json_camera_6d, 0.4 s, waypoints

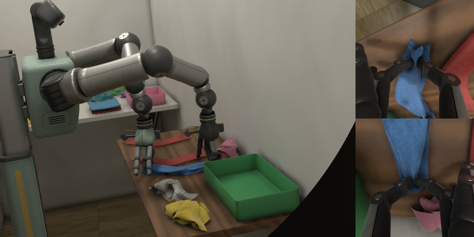R 125 154 1815, 10 97 22, -29 -19 94, 0, tips 0 -10 144, 23 84 143, 0 7 145, -23 78 145. L -106 174 1819, 10 97 22, 23 -24 94, 1, tips 0 11 144, 23 -88 140, 0 -8 145, -23 -78 145. Base. Camera 686, -9 -96 -27
{"right": {"position": [0.125, 0.154, 1.815], "rotation": [-0.953, 0.157, -0.259, -0.286, -0.189, 0.939], "gripper": 0.000, "thumb": [0.000, -0.010, 0.144], "index": [0.023, 0.084, 0.143], "middle": [0.000, 0.007, 0.145], "ring": [-0.023, 0.078, 0.145]}, "left": {"position": [-0.106, 0.174, 1.819], "rotation": [-0.968, 0.042, 0.248, 0.232, -0.238, 0.943], "gripper": 0.001, "thumb": [0.000, 0.011, 0.144], "index": [0.023, -0.088, 0.140], "middle": [0.000, -0.008, 0.145], "ring": [-0.023, -0.078, 0.145]}, "base": [0.000, 0.000, 0.000]}

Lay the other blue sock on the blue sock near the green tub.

{"right": {"position": [0.126, 0.155, 1.816], "rotation": [-0.952, 0.165, -0.257, -0.288, -0.206, 0.935], "gripper": 0.000, "thumb": [0.000, -0.003, 0.141], "index": [0.023, 0.089, 0.140], "middle": [0.000, -0.003, 0.140], "ring": [-0.023, 0.078, 0.145]}, "left": {"position": [-0.109, 0.176, 1.820], "rotation": [-0.968, 0.040, 0.248, 0.230, -0.256, 0.939], "gripper": 0.000, "thumb": [0.000, 0.004, 0.141], "index": [0.023, -0.089, 0.140], "middle": [0.000, 0.003, 0.141], "ring": [-0.023, -0.078, 0.145]}, "base": [0.000, 0.000, 0.000]}
